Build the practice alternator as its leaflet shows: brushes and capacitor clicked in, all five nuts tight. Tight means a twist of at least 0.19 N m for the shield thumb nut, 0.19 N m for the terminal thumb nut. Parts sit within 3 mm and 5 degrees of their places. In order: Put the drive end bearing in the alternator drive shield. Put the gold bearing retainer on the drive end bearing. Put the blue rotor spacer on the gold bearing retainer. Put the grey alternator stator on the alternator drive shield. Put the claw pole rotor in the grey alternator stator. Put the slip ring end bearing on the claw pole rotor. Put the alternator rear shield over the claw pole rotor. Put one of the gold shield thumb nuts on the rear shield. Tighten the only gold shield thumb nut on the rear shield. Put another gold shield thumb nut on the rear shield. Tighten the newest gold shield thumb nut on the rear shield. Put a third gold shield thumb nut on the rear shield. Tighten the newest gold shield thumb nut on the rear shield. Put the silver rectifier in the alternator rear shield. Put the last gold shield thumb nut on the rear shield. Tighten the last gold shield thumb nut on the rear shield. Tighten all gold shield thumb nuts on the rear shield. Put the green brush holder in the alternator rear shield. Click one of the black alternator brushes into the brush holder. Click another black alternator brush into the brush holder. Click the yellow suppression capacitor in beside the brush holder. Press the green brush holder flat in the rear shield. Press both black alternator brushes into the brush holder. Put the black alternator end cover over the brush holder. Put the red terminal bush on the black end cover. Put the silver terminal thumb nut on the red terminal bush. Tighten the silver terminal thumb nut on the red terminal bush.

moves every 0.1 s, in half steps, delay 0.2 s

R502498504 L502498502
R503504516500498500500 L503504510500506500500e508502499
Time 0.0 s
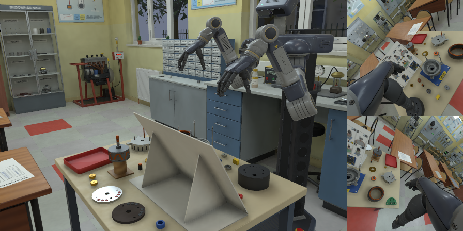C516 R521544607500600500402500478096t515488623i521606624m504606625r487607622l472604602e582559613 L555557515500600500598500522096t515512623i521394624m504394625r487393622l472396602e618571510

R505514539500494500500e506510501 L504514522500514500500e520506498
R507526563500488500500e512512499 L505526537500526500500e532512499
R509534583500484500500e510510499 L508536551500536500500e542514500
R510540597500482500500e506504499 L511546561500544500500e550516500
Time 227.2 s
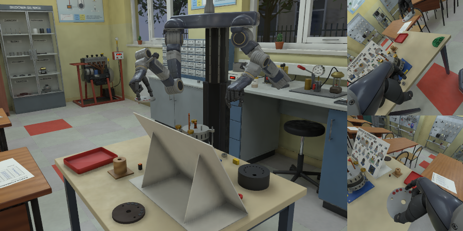C516 R462575591531592477440500420054t515501625i516593626m507545563r490543556l478541551e500579668 L569585571500600500596500527023t515479625i515427625m507456574r490460566l478461559e642565627

B532556455
B534558454
B534559453
B534560452
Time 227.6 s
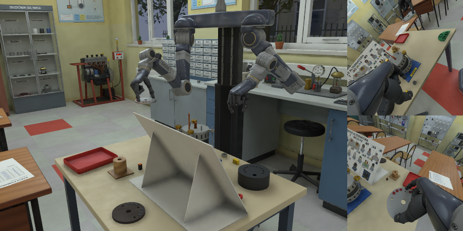C516 R463575583528592473431500427054t515501625i516593626m507545563r490543556l478541551e509579656 L567585550500600500599500516023t515479625i515427625m507456574r490460566l478461559e645565602

B534560453
B533558454
B531555457
B529551460
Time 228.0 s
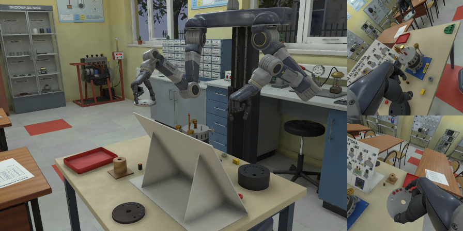C516 R463575569523592469421500439054t515501625i516593626m507545563r490543556l478541551e521579633 L561585521500600500600500500023t515479625i515427625m507456574r490460566l478461559e646565555

B527546463
B523541467
B519535473
R501498506 B515528478
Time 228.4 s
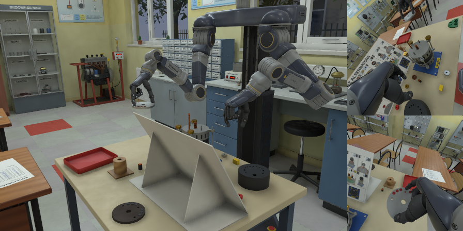C516 R462575561520592467415500448054t515501625i516593626m507545563r490543556l478541551e525579621 L554585503500600500599500489023t515479625i515427625m507456574r490460566l478461559e643565532

B511520484
B507513490
hold
hold
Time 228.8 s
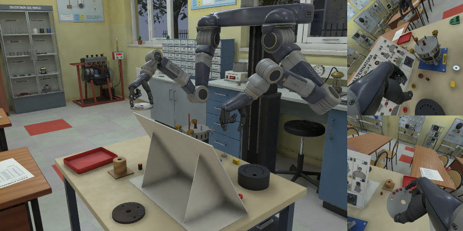C516 R461575556518592466412500453054t515501625i516593626m507545563r490543556l478541551e528579610 L549585492500600500599500483023t515479625i515427625m507456574r490460566l478461559e639565512

hold
hold
hold
hold
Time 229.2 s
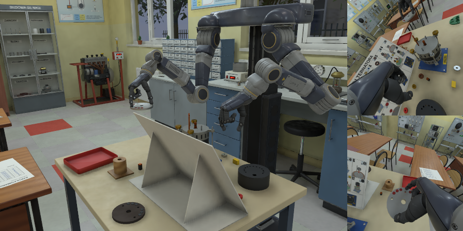C516 R461575557518592466412500453054t515501625i516593626m507545563r490543556l478541551e528579610 L549585493500600500599500483023t515479625i515427625m507456574r490460566l478461559e639565512

hold
hold
hold
R501510514500496500500 L490514497500510500500
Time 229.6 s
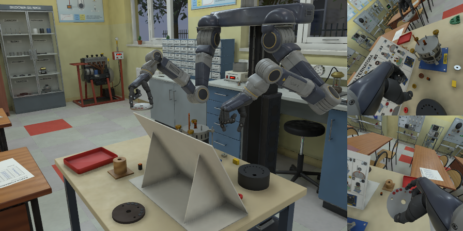C516 R461575556518592466412500453054t515501625i516593626m507545563r490543556l478541551e528579610 L549585493500600500599500483023t515479625i515427625m507456574r490460566l478461559e639565512

R502526524500492500500 L477534488500522500500
R501540534500490500500 L462554479500532500500
R500548542500488500500 L452568472500540500500
R502556548500484500500 L450582472500544500500
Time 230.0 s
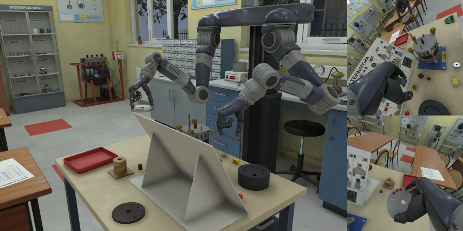C516 R461580561520592467414500449054t515501625i516593626m507545563r490543556l478541551e530581614 L544592490500600500595500469023t515479625i515427625m507456574r490460566l478461559e634564508

R503560552500482500500 L454590474498542502500
R503560554500482500500 L466594481498532502500e448498477
R503562554500484500500 L481592490498518502500e460504493
R504564551498484500500 L494576497498508502500
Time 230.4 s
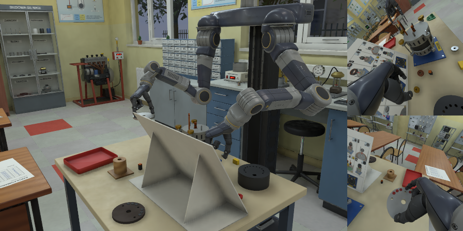C516 R461592570523592470420500440054t515501625i516593626m507545563r490543556l478541551e533583620 L535609484500600500583500444023t515479625i515427625m507456574r490460566l478461559e624563501

R504566545498486500500 L500554502
R503570536500488500500 L502528502500500500500
R502572528500492500500
R502568518500496500500
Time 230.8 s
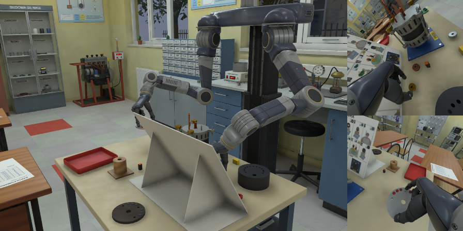C516 R462608581527592472428500430054t515501625i516593626m507545563r490543556l478541551e538585627 L533624483500600500580500439023t515479625i515427625m507456574r490460566l478461559e618565502

R501560510
R502544504
R502530502
R502516502
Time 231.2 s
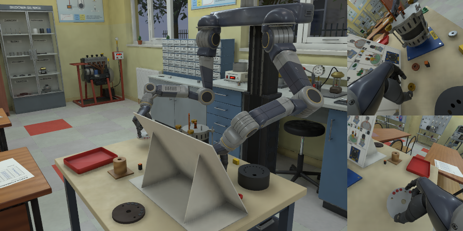C516 R462622583528592473430500429054t515501625i516593626m507545563r490543556l478541551e540585629 L533624483500600500580500440023t515479625i515427625m507456574r490460566l478461559e618565502

hold
hold
hold
R502498500500498500500
L500502502
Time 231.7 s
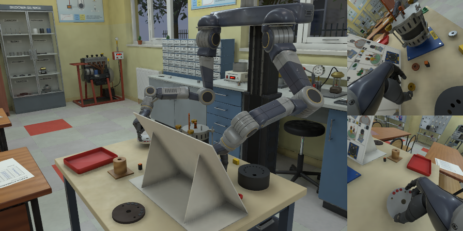C516 R462624583528592473430500429054t515501625i516593626m507545563r490543556l478541551e540585630 L533624483500600500580500440023t515479625i515427625m507456574r490460566l478461559e618565502

L500516500
L502532500
L502534500
L502526502
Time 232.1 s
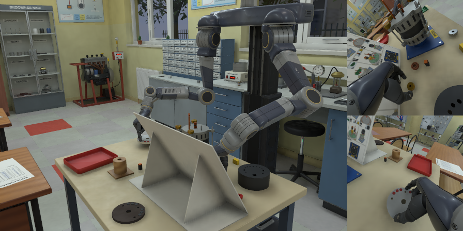C516 R462624583528592473430500428054t515501625i516593626m507545563r490543556l478541551e540585629 L533627483500600500580500440023t515479625i515427625m507456574r490460566l478461559e617565502

L502512502
hold
hold
Lt500494499i500507500
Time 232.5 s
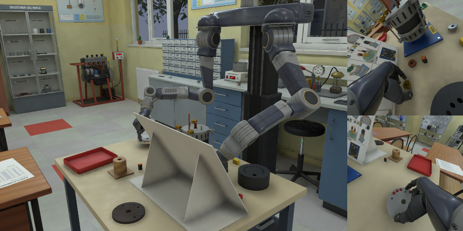C516 R462624583528592473430500428054t515501625i516593626m507545563r490543556l478541551e540585629 L533632483500600500580500440023t515479625i515427625m507456574r490460566l478461559e616567503

Li500511500
L500500502t500495500
Lt500497500
Lt500497500i500503500
Lt500500499i500501500
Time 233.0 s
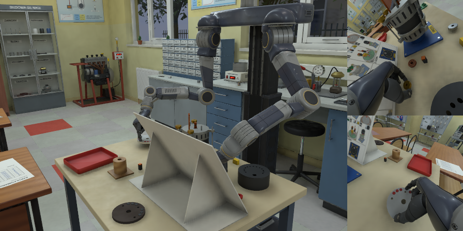C516 R462624583528592473430500428054t515501625i516593626m507545563r490543556l478541551e540585629 L533632483500600500580500440012t515474624i515436625m507456574r490460566l478461559e616567503

Lt501496499i501505499
Lt501492498i502509497m500500497r500500497l501500498
Lt501489498i502511497
Li501509497m500500497r500500497l501500497
L502496502t501489497i501509497m500500497r500500497
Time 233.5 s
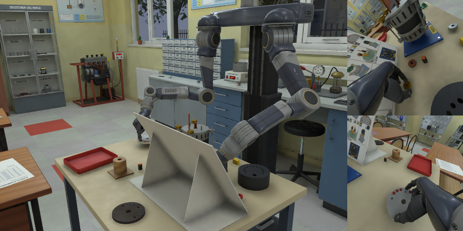C516 R462624583528592473430500428054t515501625i516593626m507545563r490543556l478541551e540585629 L533632483500600500580500440010t515473624i516439625m507456572r490460564l479460558e616567503

L502494500i501510497m500500497r500500497l500500498
L502488500m500500497r500500497l500500498
L502482502t501490498m500500497r500500497l500500498
L502470502
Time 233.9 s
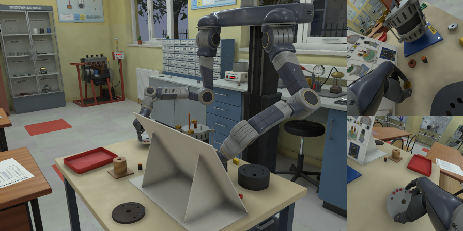C516 R462624583528592473430500428054t515501625i516593626m507545563r490543556l478541551e540585629 L533631483500600500580500440009t515472624i516439625m507456569r490460561l479460555e616567503

L500454502m500500497r500499498l500499498e509488487
L499434508500502500500e514482483
L503416516500504500500e518480483
L503408530500506500500m500499498r499499499l500499499e517482487
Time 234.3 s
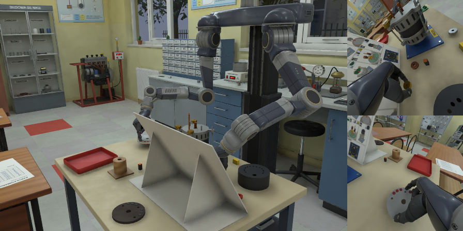C516 R462624583528592473430500428054t515501625i516593626m507545563r490543556l478541551e540585629 L533623483500600500580500439010t515472624i515439625m507456565r491459558l479460553e618564501

L506410551500508500500e515486491
L506422569500512500500e512490495
L507436581500516500500r500499499l500499499e508496497
L506446589500518500500e502500498
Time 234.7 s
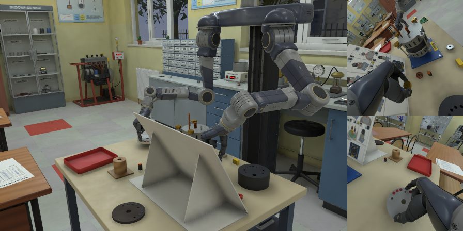C516 R462624583528592473430500428054t515501625i516593626m507545563r490543556l478541551e540585629 L533606489500600500577500436010t515472624i515439625m507455563r490459557l478459552e622562499

L506452593502518500500e498500500
L508454595502518500500
L508456593500516500500
L507462581500514498500
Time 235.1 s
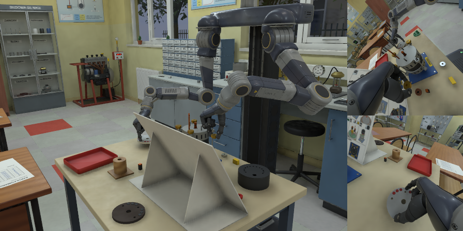C516 R462624583528592473430500428054t515501625i516593626m507545563r490543556l478541551e540585629 L535593510499600500567500426010t515472624i515439625m507455563r490458556l478458551e623562499

L504474565502512498500
L504492545502508500500
L502514526
L501520512500502500500
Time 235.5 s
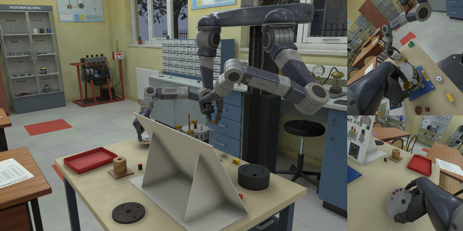C516 R462624583528592473430500428054t515501625i516593626m507545563r490543556l478541551e540585629 L536586525500600499560499420010t515472624i515439625m507455563r490458556l478458551e620562499

L502512504
hold
L502498500
hold
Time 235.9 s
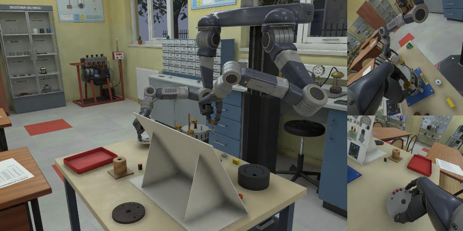C516 R462624583528592473430500428054t515501625i516593626m507545563r490543556l478541551e540585629 L536589528500600500558500419010t515472624i515439625m507455563r490458556l478458551e620563500

L502500502500500502500
L500506502498500504500
L500510504496500504500
L502510504
L502508502498500500500e502496496
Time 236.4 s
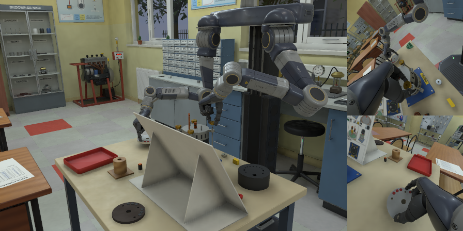C516 R462624583528592473430500428054t515501625i516593626m507545563r490543556l478541551e540585629 L536590528498600499558500419010t515472624i515439625m507455563r490458556l478458551e621564502

L502508500
L502508500
L502510502
L502508502
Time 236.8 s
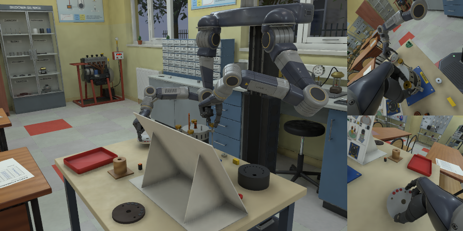C516 R462624583528592473430500428054t515501625i516593626m507545563r490543556l478541551e540585629 L536592528498600497558499419010t515472624i515439625m507455563r490458556l478458551e622564502

hold
hold
Lt501491498i502509498r500499500
Lt500496499i500504499
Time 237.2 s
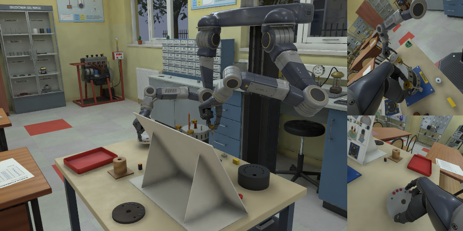C516 R462624583528592473430500428054t515501625i516593626m507545563r490543556l478541551e540585629 L536594528498600497558499419011t515473624i515438625m507455563r490457556l478458551e622564502

Lt500501500i500499500r500501500
Lt500502500i500498500r500501500
Lt500503500i500497500
Lt500504500i500496500
Lt500506500i499492500m500501504r500500503l501502502
Lt500504500i500492500m500501506r500501503l500501502
Li500495500m500500506r500501507l500501504
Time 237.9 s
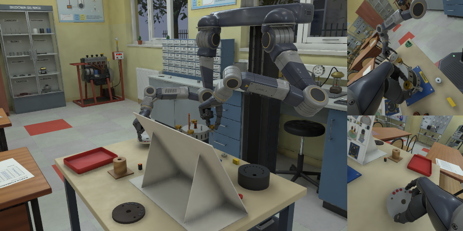C516 R462624583528592473430500428054t515501625i516593626m507545563r490543556l478541551e540585629 L536594528498600497558499419018t515477624i515432625m507455564r490458557l478458551e622564502

Li500498500m499500506l500501503
L502500500m499500505l501502504
L509500487502500498500m500501504r500500502l501502503
L520498474506500497500m500500502r500500502l501501503
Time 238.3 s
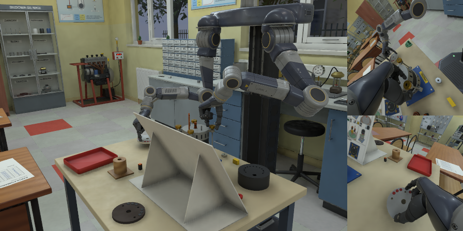C516 R462624583528592473430500428054t515501625i516593626m507545563r490543556l478541551e540585629 L536594528498600497558499419023t515479624i515427625m506456572r490459563l478460556e622564502

L532498483
L538500501r500500501
L538500501i501508499l500500501
L529500486i501510499
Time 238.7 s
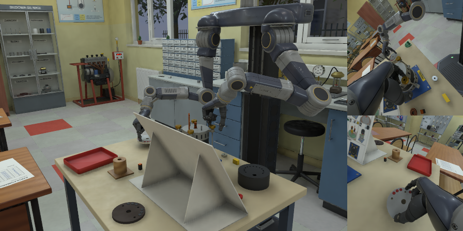C516 R462624583528592473430500428054t515501625i516593626m507545563r490543556l478541551e540585629 L540594525500600500558501419027t515480624i514419626m506456574r490459565l479461559e625564503

L506500474i501508499
R500498500 L481500470
L466500477i499500500
L457500486i498495501
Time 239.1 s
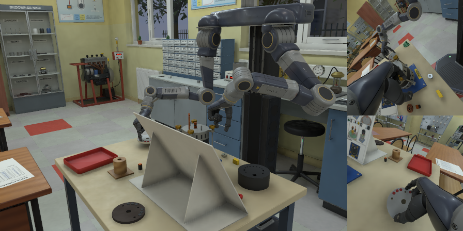C516 R463624583528592473430500428054t515501625i516593626m507545563r490543556l478541551e540585629 L543594521500600500558500418020t515480624i517432624m506456574r490459566l479461559e628564504

L464502501i498492501
L479502516i498491501
L500498526
L521496532i500499500e515504509
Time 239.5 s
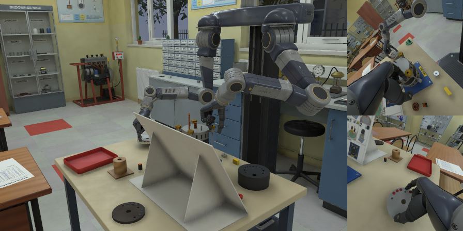C516 R462624583528592473430500428054t515501625i516593626m507545563r490543556l478541551e540585629 L536594520500600500558500419023t515479624i515427625m506456574r490459566l479461559e622563500

L536498527i501501500
L544500524i502505500
L540500505i503510500
L527500486i502511499
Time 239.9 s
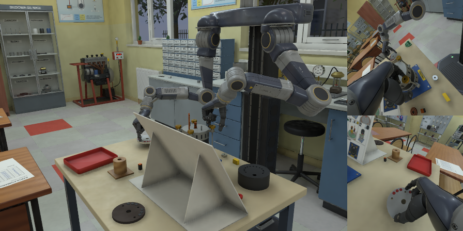C516 R462624583528592473430500428054t515501625i516593626m507545563r490543556l478541551e540585629 L541594525500600500558500419027t515479624i514419626m506456574r490459566l479461559e627565504

L504500474i500507499
L483500470i499502500
L466500477i499498500
L457502484i498494501
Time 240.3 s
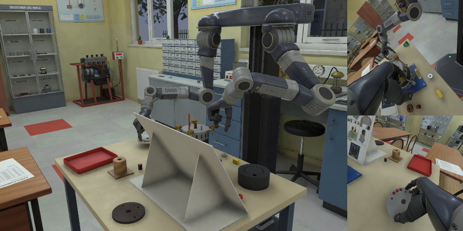C516 R463624583528592473430500428054t515501625i516593626m507545563r490543556l478541551e540585629 L544594522500600500558500418021t515480624i516431625m506456574r490459566l479461559e629564505

L464502501i498490501
L478500518i498490501
L502498526i499496500
L521498530i500501500
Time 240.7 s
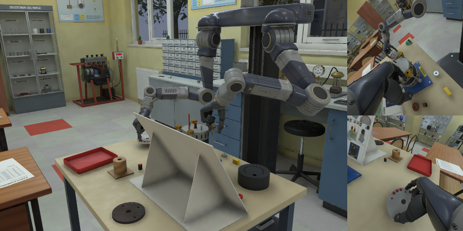C516 R462624583528592473430500428054t515501625i516593626m507545563r490543556l478541551e540585629 L536594520500600500558500419023t515479624i515426625m506456574r490459566l479461559e622563500

L534498527e527504516
L542500524i502506500
L540500505i503510500
L529500486i502511499
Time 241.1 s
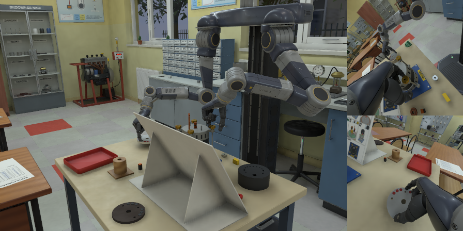C516 R462624583528592473430500428054t515501625i516593626m507545563r490543556l478541551e540585629 L541594526500600500558500419027t515480624i514419626m506456574r490459566l479461559e627564504

L504500474i501507499
L483500470i500501500
L466500477i499498500
L457502484i498494501
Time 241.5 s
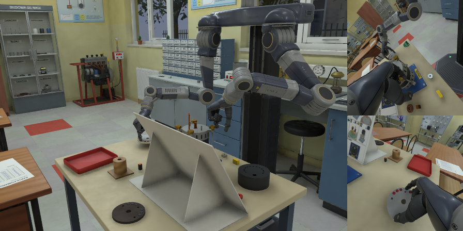C516 R463624583528592473430500428054t515501625i516593626m507545563r490543556l478541551e540585629 L543594521500600500558500418020t515480624i517433625m506456574r490459566l479461559e628564504

L464502501i497490501
L479502516i497489502
L500500526i498491501
L521498532i500499500
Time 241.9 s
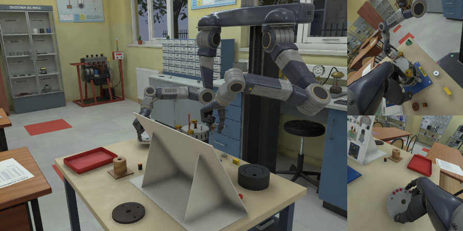C516 R462624583528592473430500428054t515501625i516593626m507545563r490543556l478541551e540585629 L536594520500600500558500419023t515479624i515426625m506456574r490459566l479461559e622563500

L534498527i501503499
L540498522i502507499e531504517
L538500505i503510499
L529500484i502511499
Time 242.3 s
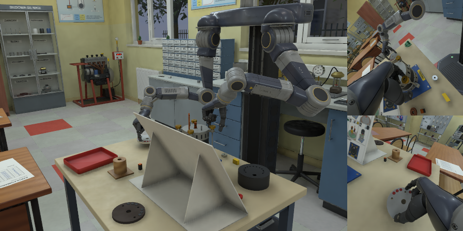C516 R462624584528592473430500428054t515501625i516593626m507545563r490543556l478541551e540585629 L541594526500600500558500419027t515480624i514419625m506456574r490459566l479461559e627565504

L506500474i501507500
L483500470i500502500
L466500477i499498500
L457500484i498494501
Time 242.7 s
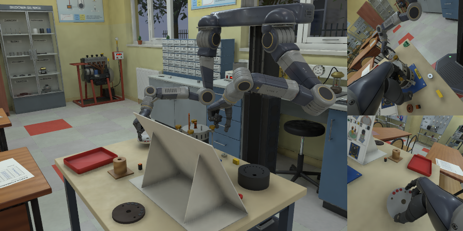C516 R463624583528592473430500428054t515501625i516593626m507545563r490543556l478541551e540585629 L543594521500600500558500418020t515480624i517433625m506456574r490459566l479461559e628564504

L464502501i497490502
L477502516i498489502
L500500526
L521498530i500500499
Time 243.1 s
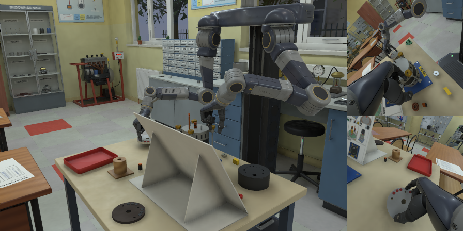C516 R462624583528592473430500428054t515501625i516593626m507545563r490543556l478541551e540585629 L536594520500600500558500419023t515479624i515426626m506456574r490459566l479461559e622563500

L536498527i500503499
L542498524e531502517
L538498505i503510500
L527500486i502511499
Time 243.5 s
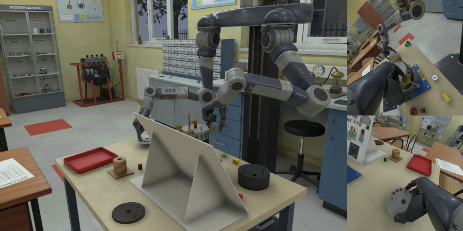C516 R462624583528592473430500428054t515501625i516593626m507545563r490543556l478541551e540585629 L541594526500600500558500419027t515480624i513419625m506456574r490459566l479461559e627565504

L506500474i501508499
L483500470i500504500
L466500475i499499500
L457500484i498494501
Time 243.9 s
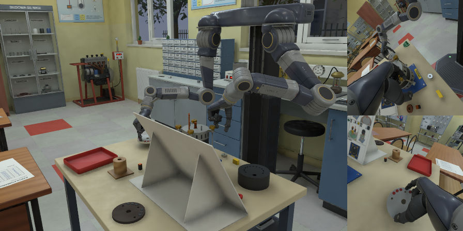C516 R463624583528592473430500428054t515501625i516593626m507545563r490543556l478541551e540585629 L544594522500600500558500419021t515480624i516431624m506456574r490459566l479461559e630564505

L464502501i498491501
L479502516i498490502
L500500526i499496501
L521498530i500499500
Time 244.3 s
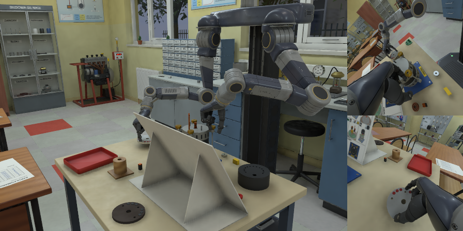C516 R462624583528592473430500428054t515501625i516593626m507545563r490543556l478541551e540585629 L536594520500600500558500419023t515479624i515427625m506456574r490459566l479461559e622563500

L536498527i501502499
L542498524
L540498505i502510499
L529500486i501511499
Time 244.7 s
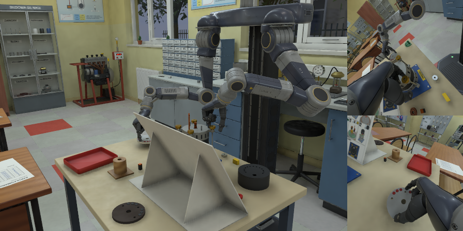C516 R462624583528592473430500428054t515501625i516593626m507545563r490543556l478541551e540585629 L541594526500600500558500419027t515480624i514420625m506456574r490459566l479461559e627565505

L504500474i501507500e501488486
L481500470i500502500
L466500475i499498500
L459502484i498494501
